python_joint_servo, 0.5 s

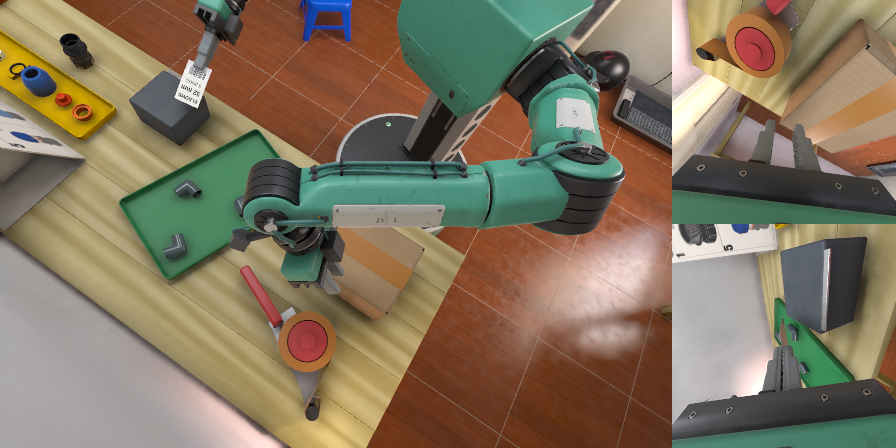R joints 78 69 -70 123 58 -44 127, 628 -244 149, 78 43 -46, -40 -22 -89, 0. L joints 118 23 -120 67 103 -111 -13, 679 285 181, -19 50 -85, -75 -63 -20, 23. Torso joints 454. Base. Camera 812 353 767, -31 -23 -92, -80 59 12
right.servo_j([1.356, 1.199, -1.226, 2.151, 1.010, -0.762, 2.215])
right.gripper.move(0.000)
left.servo_j([2.067, 0.393, -2.099, 1.174, 1.799, -1.938, -0.233])
left.gripper.move(0.023)
torso.move(0.454)
base.move(0.000, 0.000, 0.000)

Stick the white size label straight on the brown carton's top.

right.servo_j([1.394, 1.001, -1.251, 2.087, 1.296, -0.692, 1.881])
left.servo_j([2.124, 0.559, -2.061, 1.371, 1.914, -1.887, 0.189])
left.gripper.move(0.008)
